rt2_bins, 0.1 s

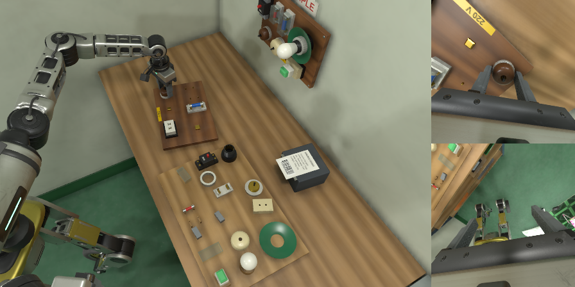R 352 -197 331, 0 0 -100, 0 -100 0, 110. L 296 628 43, 0 1 -100, -73 68 0, 47. Base. Camera 576 -223 933, -6 57 -82, 100 9 -1

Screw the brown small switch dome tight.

0 128 128 128 128 128 128 0 127 129 128 126 128 133 126 128 128 128
